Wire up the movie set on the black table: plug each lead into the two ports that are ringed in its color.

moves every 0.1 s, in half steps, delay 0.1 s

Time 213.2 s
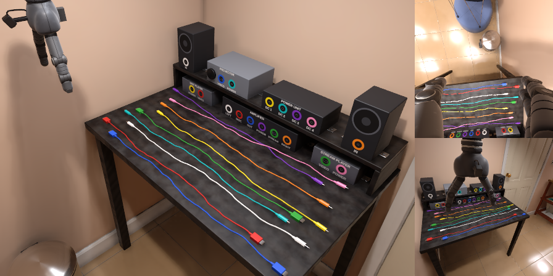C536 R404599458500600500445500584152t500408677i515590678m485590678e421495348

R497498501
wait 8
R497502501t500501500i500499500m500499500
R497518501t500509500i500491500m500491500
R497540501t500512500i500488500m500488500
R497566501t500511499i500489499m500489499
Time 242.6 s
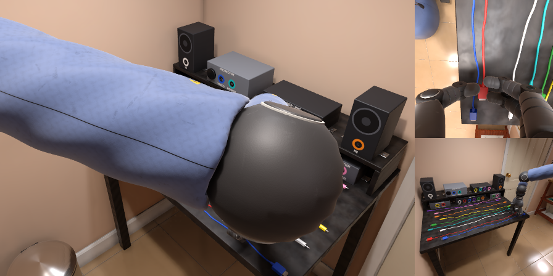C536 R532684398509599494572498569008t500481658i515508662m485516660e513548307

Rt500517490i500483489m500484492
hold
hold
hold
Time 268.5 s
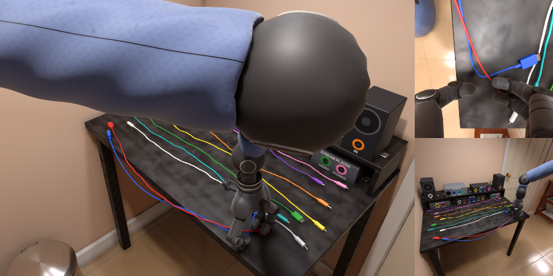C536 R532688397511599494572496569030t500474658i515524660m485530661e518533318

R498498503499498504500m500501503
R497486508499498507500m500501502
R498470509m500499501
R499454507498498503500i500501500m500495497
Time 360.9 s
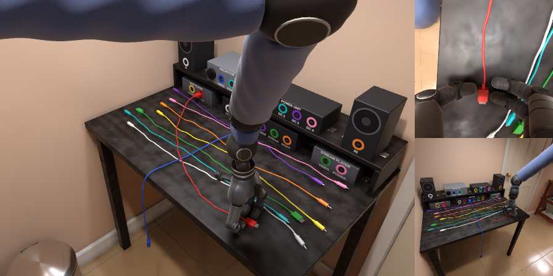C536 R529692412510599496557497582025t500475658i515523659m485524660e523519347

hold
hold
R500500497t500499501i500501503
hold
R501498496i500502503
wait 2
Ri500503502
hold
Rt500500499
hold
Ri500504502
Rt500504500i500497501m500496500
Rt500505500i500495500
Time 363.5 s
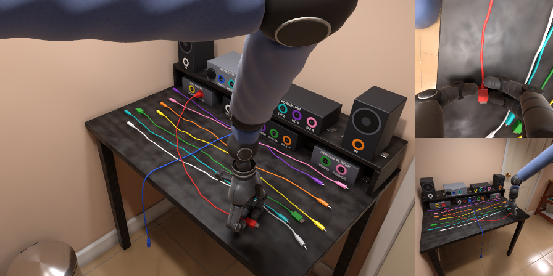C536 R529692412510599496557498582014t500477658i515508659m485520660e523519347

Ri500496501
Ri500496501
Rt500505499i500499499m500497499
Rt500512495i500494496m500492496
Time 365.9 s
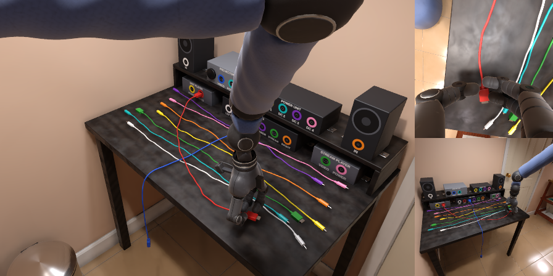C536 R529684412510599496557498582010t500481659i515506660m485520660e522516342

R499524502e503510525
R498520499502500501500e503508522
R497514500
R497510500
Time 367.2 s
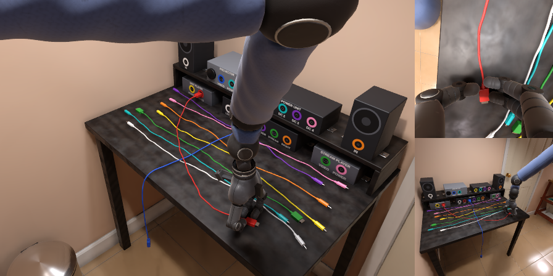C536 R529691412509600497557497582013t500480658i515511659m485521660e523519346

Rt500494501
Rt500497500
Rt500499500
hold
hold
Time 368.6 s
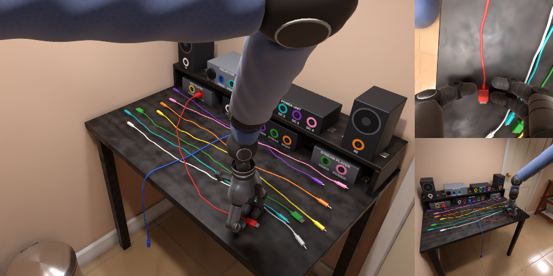C536 R530692412510599497557497582026t500475658i515523659m485524660e523519347

R500500497i500501501
hold
R501500496
Rt500499500i500501502
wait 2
Rt500505500i500496501m500495500
hold
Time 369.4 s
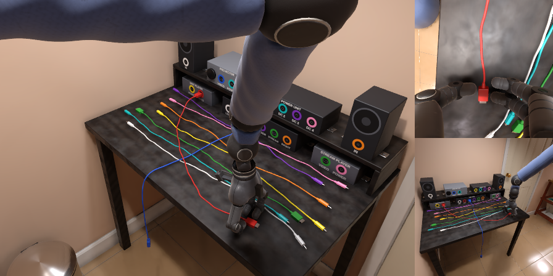C536 R530692412510599497557497582024t500476658i515523660m485523660e523519346

Ri500496501m500495500
Rt500503500i500496501m500495500
Rt500498500i500496501m500499500
Ri500496501
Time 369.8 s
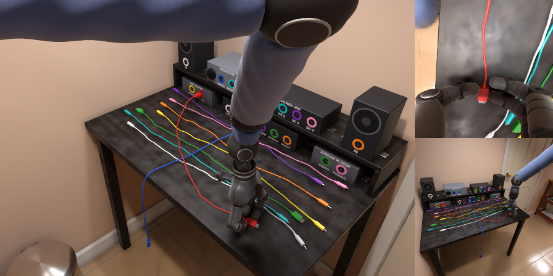C536 R530692412510599497557497582016t500480659i515517659m485519661e523519346

Ri500496500
Ri500496500
Ri500496501
Ri500496501
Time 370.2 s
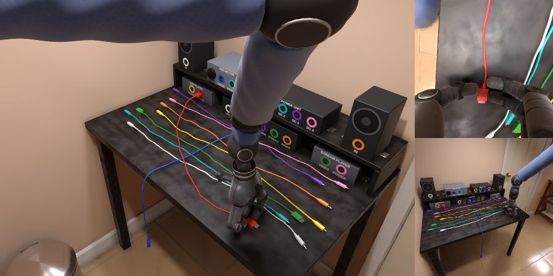C536 R530692412510599497557497582015t500478658i515513659m485519661e523519346

Ri500496501
Ri500496501
Ri500496501
Ri500496501
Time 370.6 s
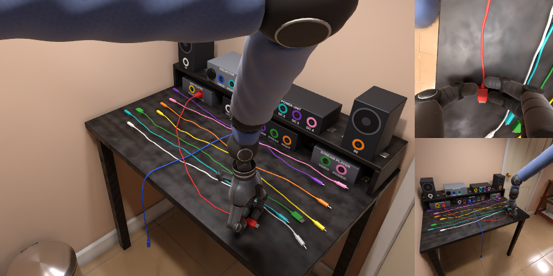C536 R530692412510599497557497582014t500477658i515509659m485519661e523519346

Ri500496500
Ri500495500
Rt500505498i500498499m500497498
Rt500512495i500494496m500492496
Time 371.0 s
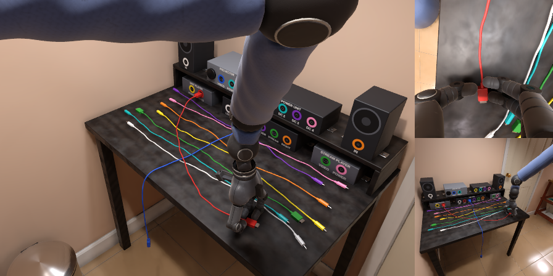C536 R530691412510599497557497582013t500477658i515506660m485519660e523519346

Rt500517492i500490494m500487494
Rt500517491i500488493m500486493
R497496498t500517491m500486493
R497490498i500487493
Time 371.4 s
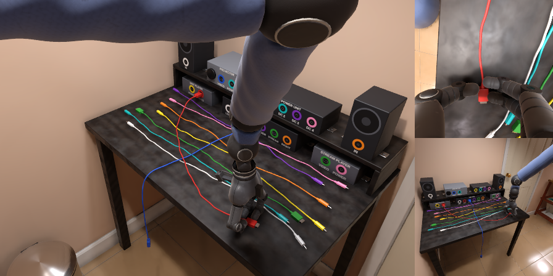C536 R530692412510599497557497582010t500480658i515507659m485518660e523519346

R498480499m500486493
R498470499m500485493
R497468500
R498472499
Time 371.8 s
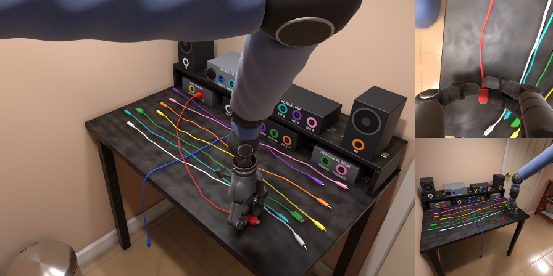C536 R530687412510599497557497582010t500480658i515507660m485518660e523518344

R498480499
hold
hold
hold
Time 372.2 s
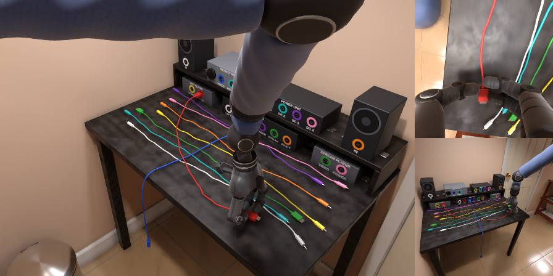C536 R530684412510599497557497582009t500480658i515507660m485518660e522516342

R498478503500498500500
R497460513500496500500
R494448536500488500500e500502500
R494444559499480502500e503512510
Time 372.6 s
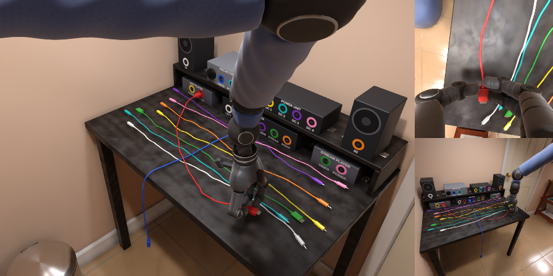C536 R529678416510599497553497585009t500480658i515507660m485518660e522515340

R492448581499474502500
R492458593499470502500
R490474599499466502500
R488482603500466500500
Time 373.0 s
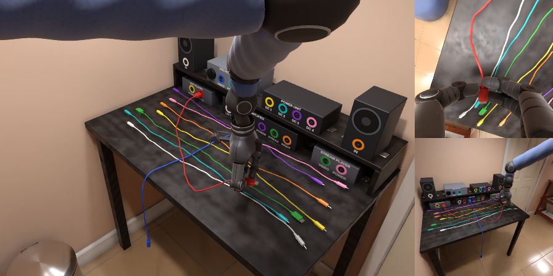C536 R528669435509600499533498594009t500480658i515507660m485518660e523518348

R488490603498466499500
R489494601498466499500
R489496601500466500500
R489496601500464500500
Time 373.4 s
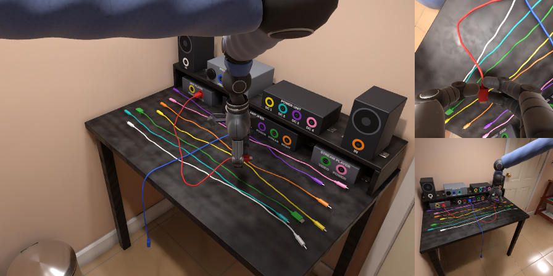C536 R526668455509600500510499599009t500480658i515507660m485518660e524523361

R489496601500464500500
R491496602500466500500
R489496601500466500500
R489496601500466500500
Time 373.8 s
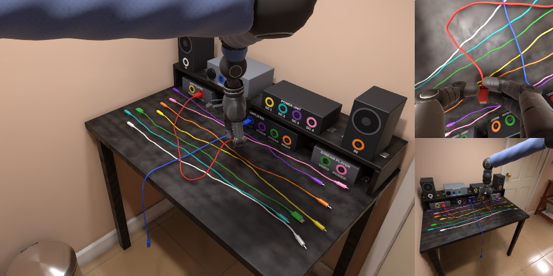C536 R524668482508600502480500598009t500480658i515507660m485518660e521531383

R489498601498466499500
R489498601498466499500
R487502600500466497500e470528596
R490508599501466498500e466524595
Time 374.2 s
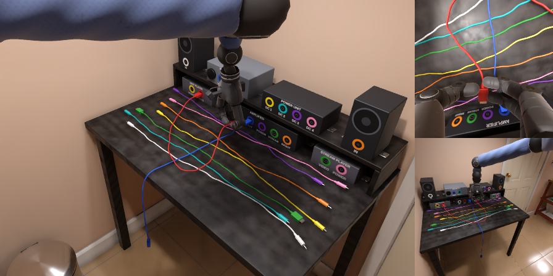C536 R522669501507600502458501591009t500480658i515507660m485518660e518537397

R491516602501466498500e458528602
R491530592498470499500
R495544567501478498500
R499550543501486498500
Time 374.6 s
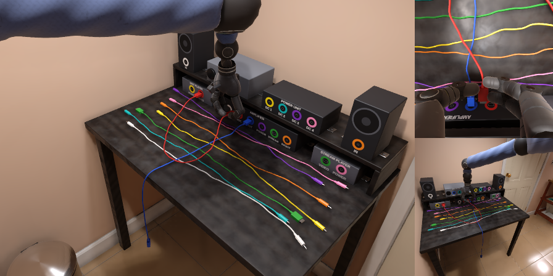C536 R521676524506600503437501577009t500480658i515507660m485517660e507544421

R502540517501492498500
R501524506
R502512497
R498506496
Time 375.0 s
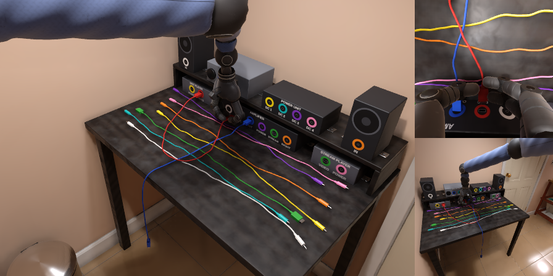C536 R521683527506600503434501575009t500480658i515507660m485517660e505548426

hold
R498498499
hold
hold
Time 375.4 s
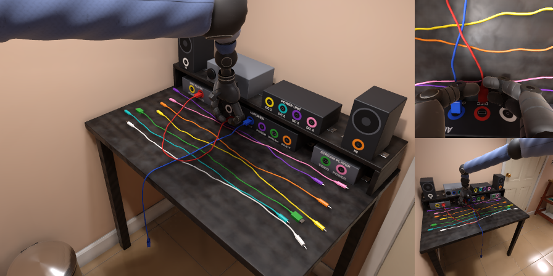C536 R521684527506600504434501575009t500480658i515507660m485517660e504548426

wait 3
R498494496
hold
R498494496
hold
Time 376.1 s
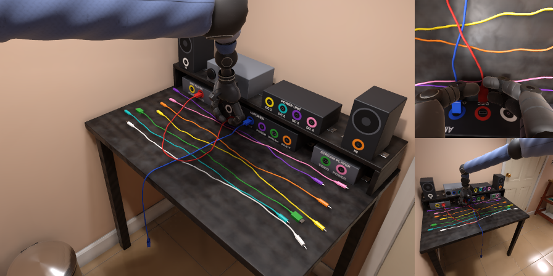C536 R521684527506600504434501575009t500480658i515507660m485517660e505548426

hold
hold
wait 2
R505496504
R511496509
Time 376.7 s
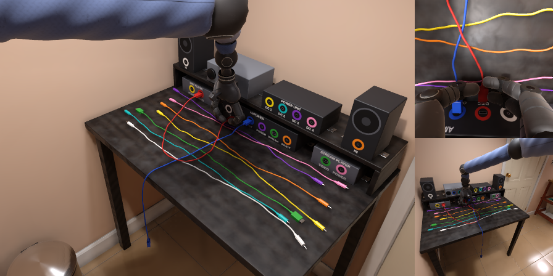C536 R522684527506600504434501575009t500480658i515507660m485517660e504548426

R511494511
R514494511501502498500
R513494510
R511496509
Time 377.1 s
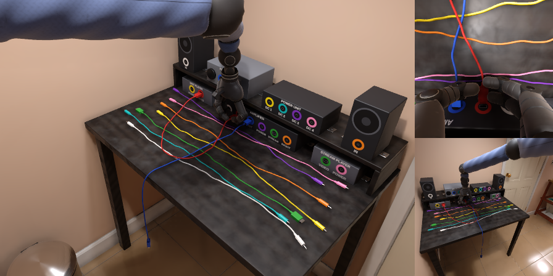C536 R525683530506600504434501576009t500480658i515507660m485517660e503549429

R505498507
R502502504
R502502501
R501500498t500518490i500486492
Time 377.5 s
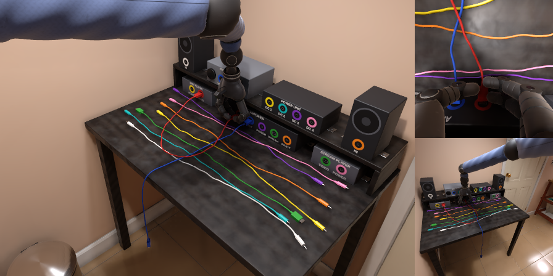C536 R526684532506600504434501575009t500480659i515507660m485517660e501550430

R503500500
hold
R503500500
R504500501
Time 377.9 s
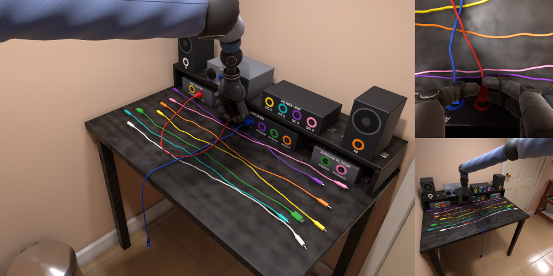C536 R526685532507600504434501575009t500480659i515507660m485517659e501550431

R506498502
R508496503
hold
hold
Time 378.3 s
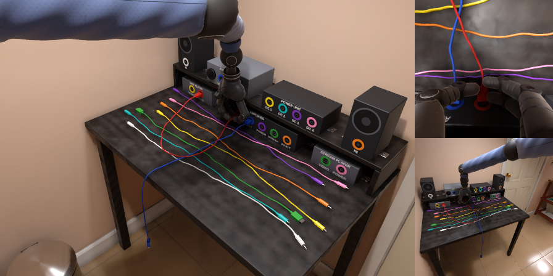C536 R526684532507600504434501575009t500480659i515507660m485516659e501551431

hold
R504496501
R501496498
R501496498502500504500
R502494497505500507500
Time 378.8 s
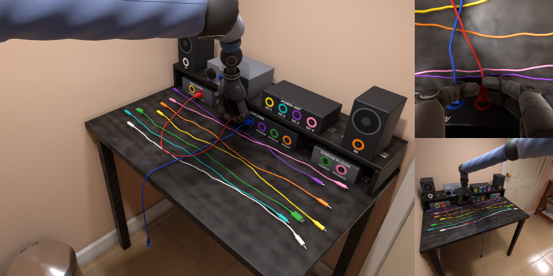C536 R526684532506600505434501575009t500480659i515507660m485516659e501550430

R502494497508500506500
R504496498506500505500
R503498500503500505500
R504498501
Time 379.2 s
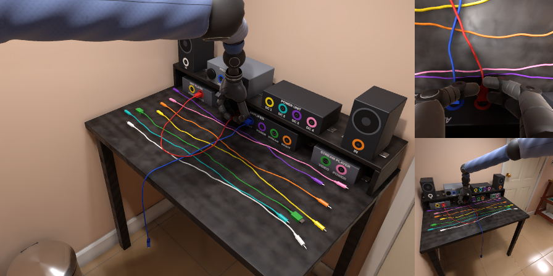C536 R526684532503600509434495575009t500480659i515507660m485517660e503550427

R506500502
R506500502
hold
R506500502
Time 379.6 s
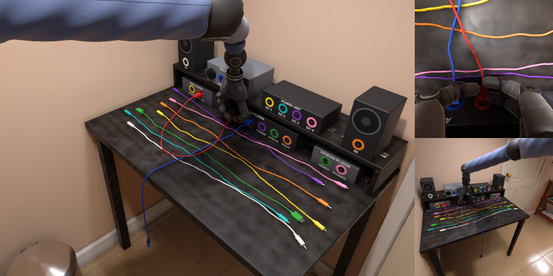C536 R526684532502600509435494576009t500480659i515507660m485517660e503550428

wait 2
R503498500
R500496497500500503500
R498496496499502502500
R497496495500506500500
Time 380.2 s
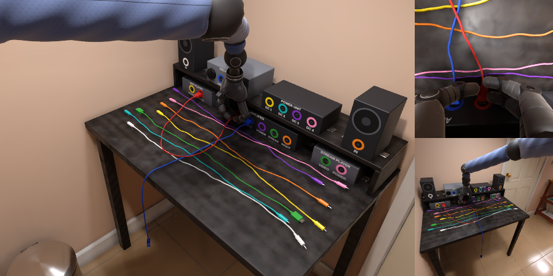C536 R526684532501600509435494576009t500480659i515507660m485517660e503550428

R495494496502508501500
R497494498500508500500
R498496499
R500498500
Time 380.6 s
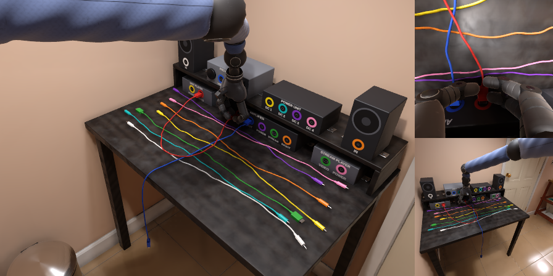C536 R526684532502600509439494579009t500480659i515507660m485517660e504550427

hold
R503498500
R503500500
hold
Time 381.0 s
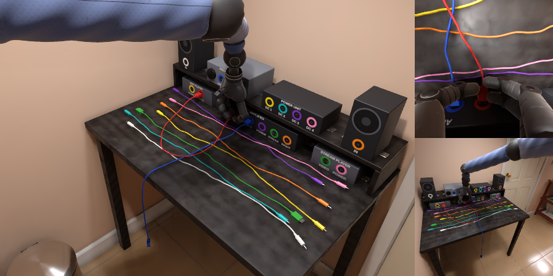C536 R526684532502600509439494579009t500480659i515507660m485516659e503550428

hold
R504498501
R506498502
R506496505
hold
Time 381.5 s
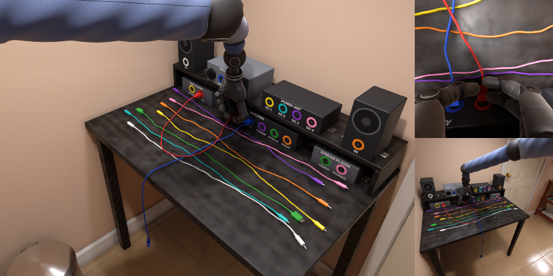C536 R526684533502600509439494579009t500480659i515507660m485516659e503551428

hold
hold
hold
hold
R503498500502500501500
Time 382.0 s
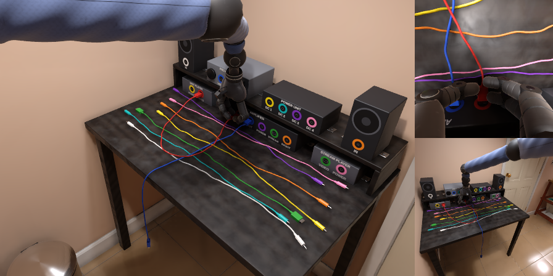C536 R526684533502600509439494579009t500480659i515507660m485516659e503551428

R498498496
R498498493
hold
hold
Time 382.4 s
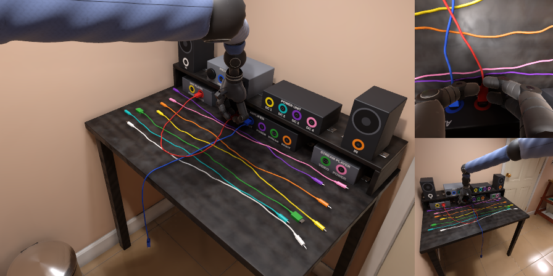C536 R526684532502600510439493579009t500480659i515507661m485516659e504550426

hold
R500498497
R501498498
R503498500
